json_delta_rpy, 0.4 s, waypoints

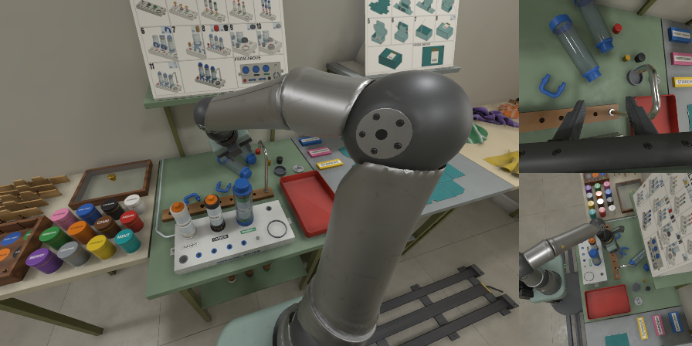R 529 44 202, 40 -34 -85, 2 -93 38, 54. Base. Camera 12 127 604, 70 -20 -69, -28 -96 0

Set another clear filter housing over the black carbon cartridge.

{"arm": {"position": {"x": 51.1, "y": -20.1, "z": -114.0}, "rotation": {"roll": -14.2, "pitch": 7.8, "yaw": 23.2}}, "base": {"forward": 0.0, "left": -0.1, "turn_left": 0.0}}
